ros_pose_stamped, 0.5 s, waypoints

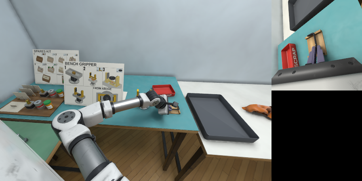R 766 72 877, 59 -38 -71, -80 -36 -47, 5. Base. Camera 246 41 1388, 70 38 -61, 48 -88 0
pose: {position: {x: 0.7656, y: 0.0725, z: 0.8772}, orientation: {x: -0.733, y: 0.563, z: -0.381, w: 0.031}}
gripper: {position: 0.0050}
base: {forward: 0.0000, left: 0.0000, turn_left: 0.000}

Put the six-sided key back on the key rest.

pose: {position: {x: 0.7657, y: 0.0723, z: 0.8762}, orientation: {x: -0.734, y: 0.563, z: -0.379, w: 0.029}}
gripper: {position: 0.0150}
